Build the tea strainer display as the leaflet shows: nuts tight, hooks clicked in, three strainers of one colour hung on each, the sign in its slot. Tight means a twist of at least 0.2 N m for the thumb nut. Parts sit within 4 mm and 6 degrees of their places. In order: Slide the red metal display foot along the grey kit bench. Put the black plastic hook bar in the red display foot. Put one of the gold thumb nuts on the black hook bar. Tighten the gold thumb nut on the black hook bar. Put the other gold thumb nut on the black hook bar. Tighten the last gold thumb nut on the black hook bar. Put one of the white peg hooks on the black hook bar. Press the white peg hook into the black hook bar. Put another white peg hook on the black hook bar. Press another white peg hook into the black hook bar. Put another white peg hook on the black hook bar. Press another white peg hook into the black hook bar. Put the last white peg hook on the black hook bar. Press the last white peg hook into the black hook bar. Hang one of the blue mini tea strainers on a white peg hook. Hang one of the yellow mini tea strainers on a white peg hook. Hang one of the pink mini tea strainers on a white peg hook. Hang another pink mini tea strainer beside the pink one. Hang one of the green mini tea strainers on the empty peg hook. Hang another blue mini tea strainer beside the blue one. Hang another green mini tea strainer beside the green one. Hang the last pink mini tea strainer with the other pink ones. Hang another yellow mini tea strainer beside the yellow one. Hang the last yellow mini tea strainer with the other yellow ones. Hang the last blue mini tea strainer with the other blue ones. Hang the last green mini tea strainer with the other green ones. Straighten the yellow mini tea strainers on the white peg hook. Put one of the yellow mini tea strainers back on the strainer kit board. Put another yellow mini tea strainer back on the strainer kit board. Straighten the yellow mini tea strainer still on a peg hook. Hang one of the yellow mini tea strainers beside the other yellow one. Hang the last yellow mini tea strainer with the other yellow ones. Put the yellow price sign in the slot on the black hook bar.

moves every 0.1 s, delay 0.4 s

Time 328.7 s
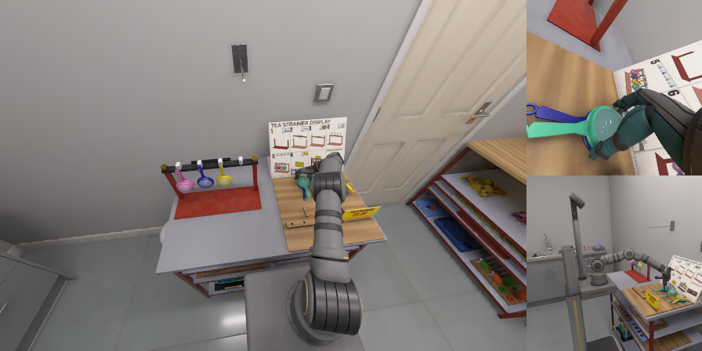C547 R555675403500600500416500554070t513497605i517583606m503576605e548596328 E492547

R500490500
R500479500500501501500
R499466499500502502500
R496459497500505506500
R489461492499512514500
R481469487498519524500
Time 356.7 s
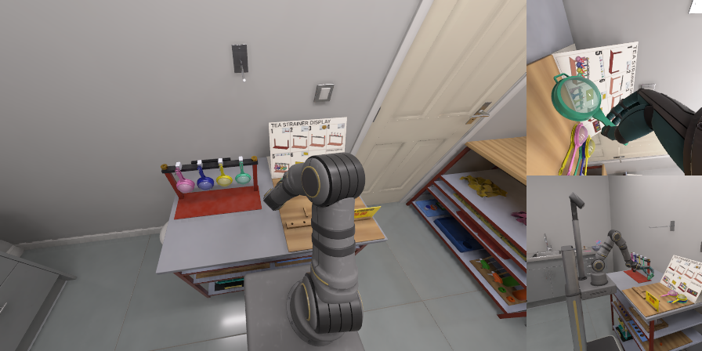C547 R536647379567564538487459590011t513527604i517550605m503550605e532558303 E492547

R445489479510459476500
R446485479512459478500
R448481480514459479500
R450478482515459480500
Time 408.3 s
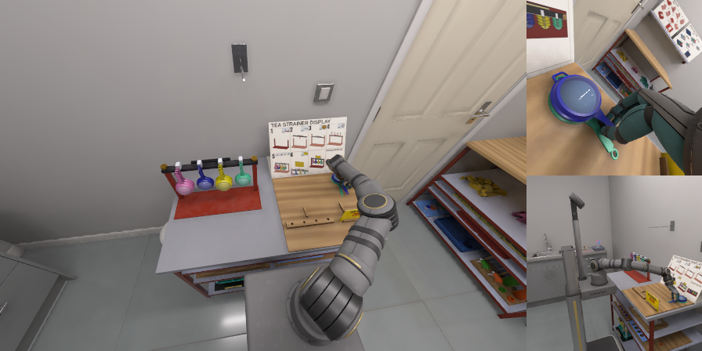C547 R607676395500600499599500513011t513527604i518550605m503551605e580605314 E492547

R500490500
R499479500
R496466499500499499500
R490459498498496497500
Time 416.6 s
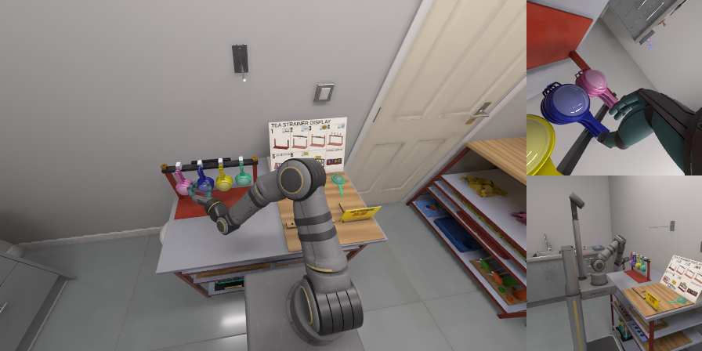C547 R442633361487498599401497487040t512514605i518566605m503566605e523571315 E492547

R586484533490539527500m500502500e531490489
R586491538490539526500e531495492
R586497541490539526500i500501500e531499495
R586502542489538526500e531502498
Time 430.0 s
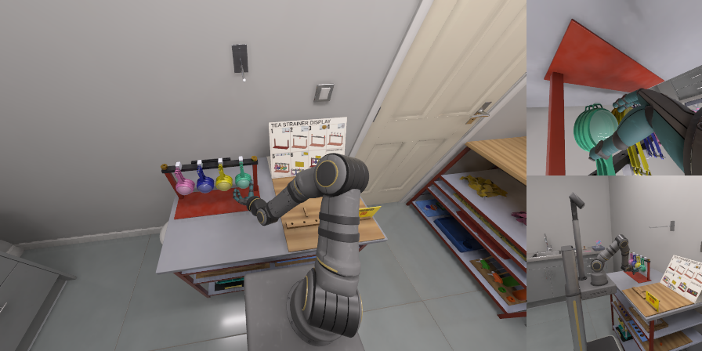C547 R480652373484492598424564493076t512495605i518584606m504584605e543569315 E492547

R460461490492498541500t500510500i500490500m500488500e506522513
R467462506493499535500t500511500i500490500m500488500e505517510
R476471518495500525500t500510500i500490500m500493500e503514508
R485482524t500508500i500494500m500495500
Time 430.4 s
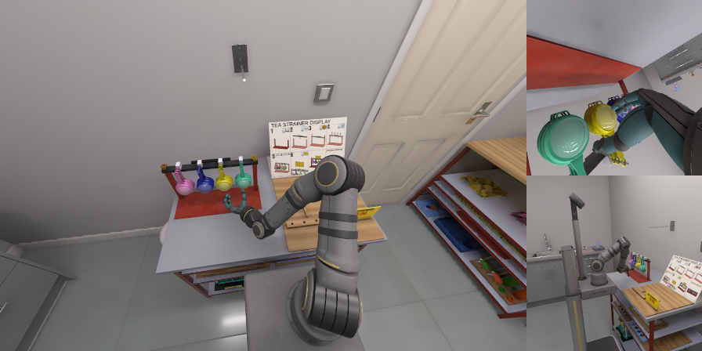C547 R470648362483491598409539488056t513505605i518574606m504574605e545574318 E492547

R493491521t500503500i500495500m500497500
R498497514m500499500
Rt501505499i500495499m500497500
Rt500502500i500499500m500499500
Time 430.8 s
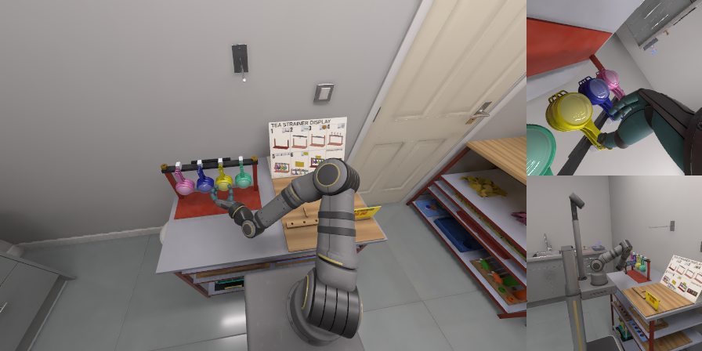C547 R460638363486492599401503486033t512516605i518562606m504562605e546580322 E492547

hold
hold
Ri500501500
R500499500
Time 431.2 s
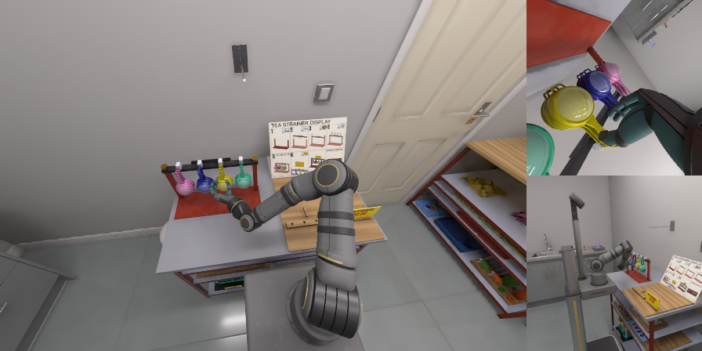C547 R459636368486492599401500486026t513520605i518557605m504559605e546581323 E492547

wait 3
R500499507t500501500i500499500m500499500
R499498514
R498497520
R497497522499500500500
R498497521
R498498518
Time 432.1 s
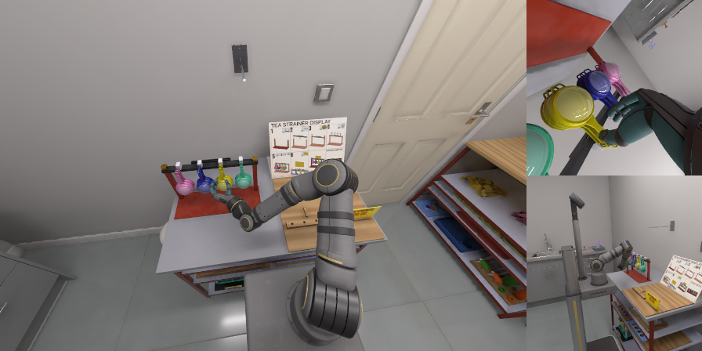C547 R459636368486492599401500486026t513520605i518559606m504558605e546581323 E492547

R499498516
R499498514e501504502
R499499510
hold
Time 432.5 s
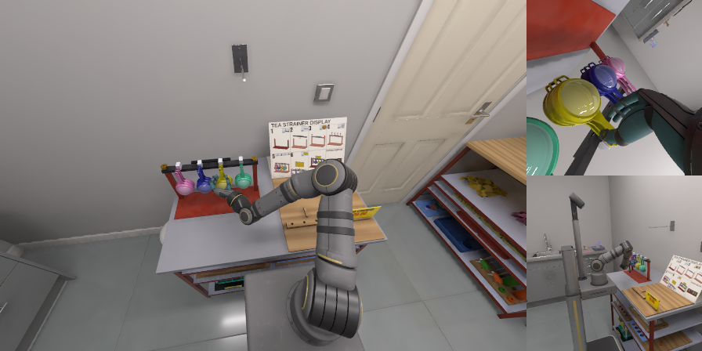C547 R458636374486493599401500486024t513521605i518558606m504558605e546581323 E492547

hold
Rt500504500i500496500m500497500
Rt500506500i500494500m500495500
Ri500494500m500495500
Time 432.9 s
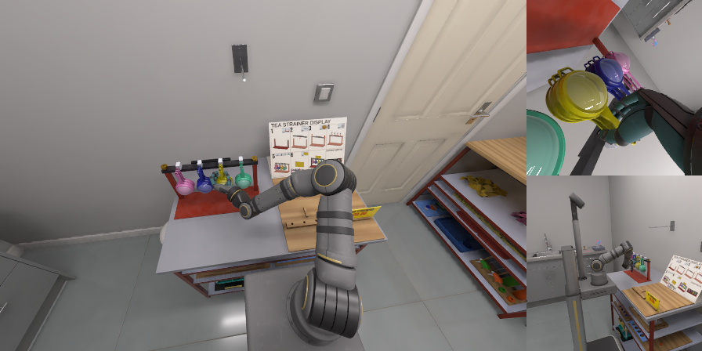C547 R457635379486493599401500486024t513521605i518558606m504558605e546582323 E492547

Rt500506500i500493500m500495500
Rt500506500i500493500m500495500
Rt500501500i500496500m500495500
Ri500499499m500494500
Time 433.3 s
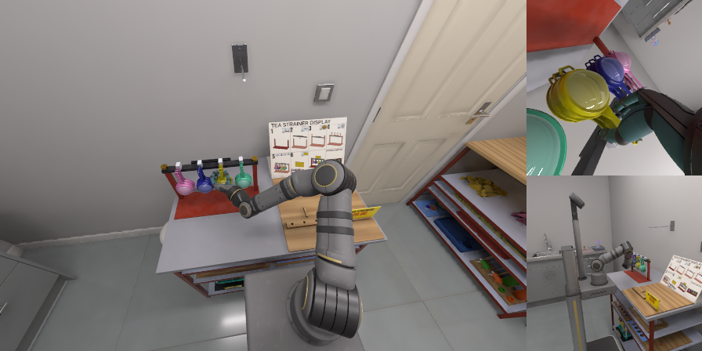C547 R457635379486493599401500486019t513524605i518555606m504555605e546582323 E492547

Rm500495499
Rm500494500
Rt500505499i500497500m500500499
Rt501509497i499494498m500500499
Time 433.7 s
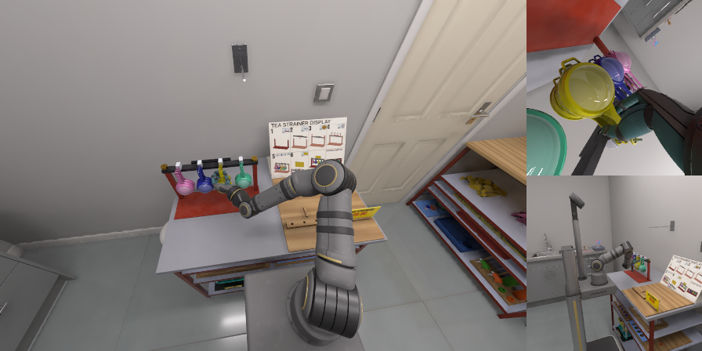C547 R457635379486493599401500486007t513529605i518548606m504549606e546582323 E492547

Rt500507500i500496500m500498500
Rt500501500i500499500m500500501
Rt500503499i500498500m500499500
Rt500507497i499495498m500499499
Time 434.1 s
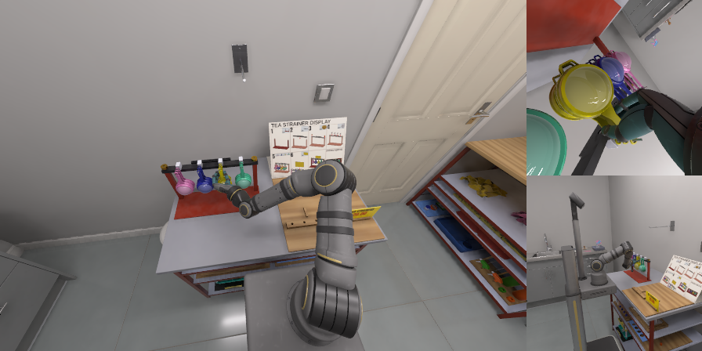C547 R457635379486493599401500486006t513528605i518549605m504544605e546582323 E492547

hold
Rt500508498i500494498m500498499
Ri500496499
hold
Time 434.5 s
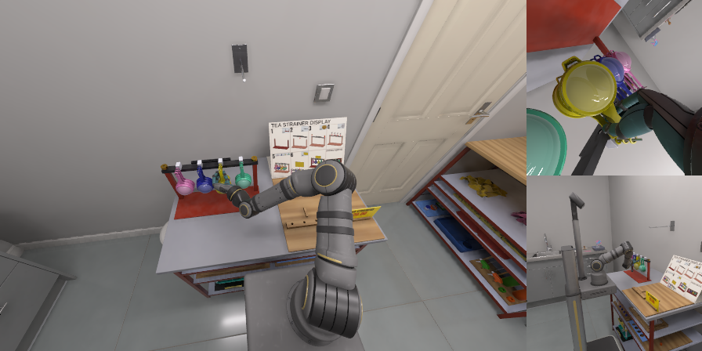C547 R457635379486493599401500486001t513531605i518547606m504544605e546582323 E492547

hold
hold
hold
hold
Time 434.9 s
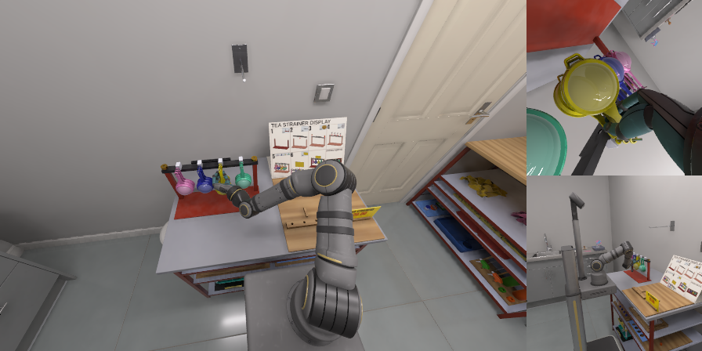C547 R457635379486493599401500486000t513533604i518544605m504542604e546582323 E492547

hold
hold
hold
Rt500504499i500497499
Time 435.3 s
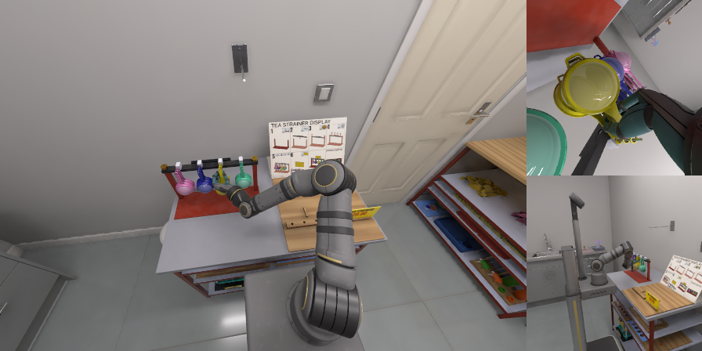C547 R457635379486493599401500486000t513533604i517545605m504542604e546582323 E492547

Rt500501500i500499500
Rt500499500i500501500m500501500
Rt500499500i500502500m500502500
Rt500498500i500502500m500503500
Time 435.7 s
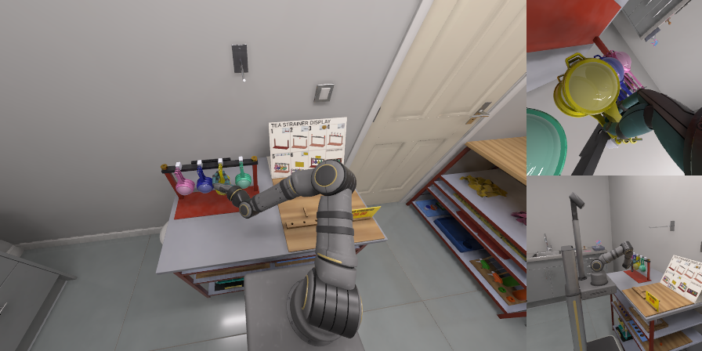C547 R457635379486493599401500486000t513533604i517545605m504542604e546582323 E492547

Ri500502500
hold
Rm500503501
Rt500499500i500502500m500505501
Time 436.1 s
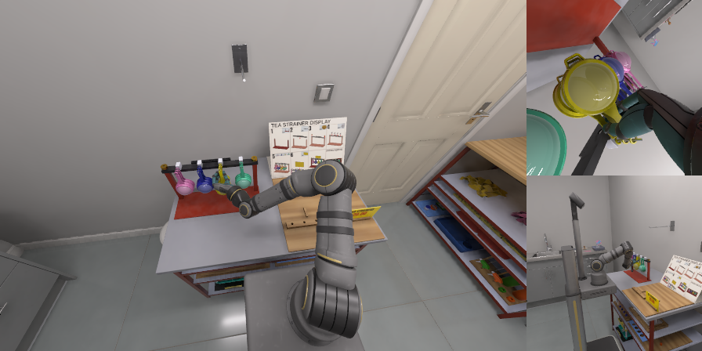C547 R457635379486493599401500486001t513531605i518546605m504543604e546582323 E492547

Rt500498500i500502500
R501499499
Rm500502500
Rt500498500i500502500m500503500
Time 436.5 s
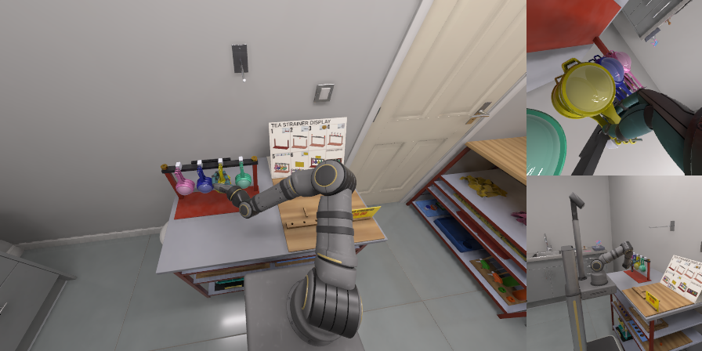C547 R457635379486493599401500486004t512530605i518548605m504545604e546582323 E492547

Ri500502500
hold
hold
Rt500498499i500502500m500502500
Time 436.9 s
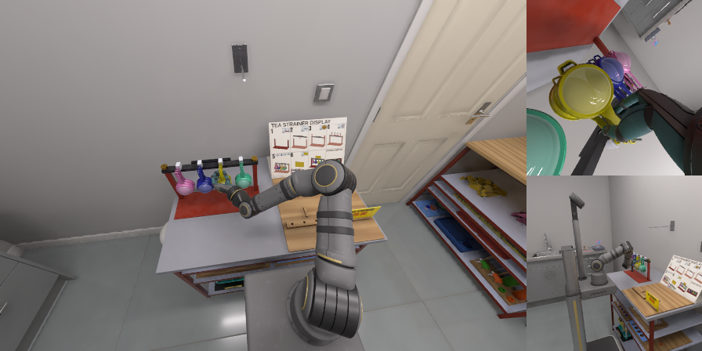C547 R457635379486493599401500486009t512528605i518550605m504550605e546582323 E492547

Rt501498500
hold
hold
Rt500498500i500502500m500502500
hold
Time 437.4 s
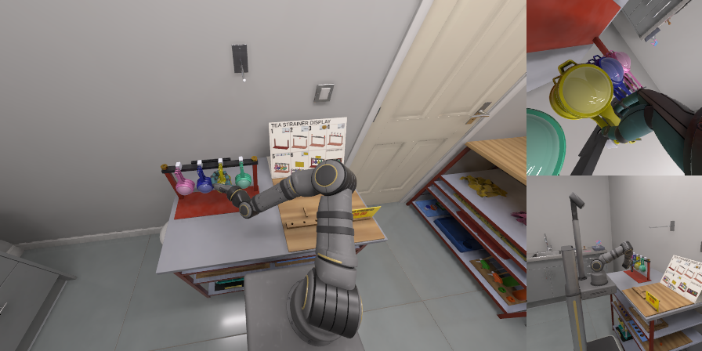C547 R457635379486493599401500486013t512527605i518552605m504552605e546582323 E492547

Ri500502500
hold
Rt500497500i500504500m500503500
Rt500497500i500503500
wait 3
